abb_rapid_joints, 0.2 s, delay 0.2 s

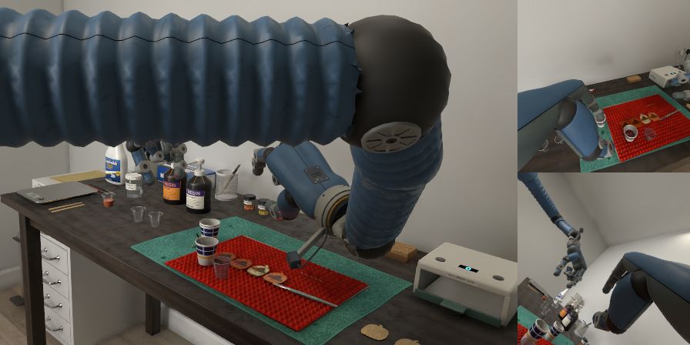R joints 99 46 44 84 -123 59 22, 751 -160 1007, 44 78 -45, 0 50 86, 33, tips 27 34 198, 27 116 199, 10 70 120, -18 65 106. L joints 107 49 67 113 63 42 -93, 707 127 985, 0 -42 -91, -100 0 0, 36, tips 26 -32 198, 26 -118 200, 11 -70 119, -18 -65 107. Torso joints 249. Camera -22 -790 1288, 74 63 -24, 66 -75 6
T_ROB_R: MoveAbsJ [99.3,46.5,43.9,84.4,-123.0,59.3,21.6], vmax, fine, tool0;
T_ROB_R: g_MoveTo 33.4;
T_ROB_R: Set_thumb [26.6,33.6,197.7];
T_ROB_R: Set_index [27.1,116.2,199.2];
T_ROB_R: Set_middle [10.3,69.5,119.6];
T_ROB_R: Set_ring [-18.3,64.8,106.4];
T_ROB_L: MoveAbsJ [106.6,48.9,67.3,112.7,63.4,42.1,-92.8], vmax, fine, tool0;
T_ROB_L: g_MoveTo 35.7;
T_ROB_L: Set_thumb [25.9,-32.3,198.1];
T_ROB_L: Set_index [26.4,-117.5,200.2];
T_ROB_L: Set_middle [11.0,-70.1,119.4];
T_ROB_L: Set_ring [-17.9,-65.0,106.7];
Set_torso [248.6];

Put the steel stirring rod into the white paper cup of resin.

Stop;
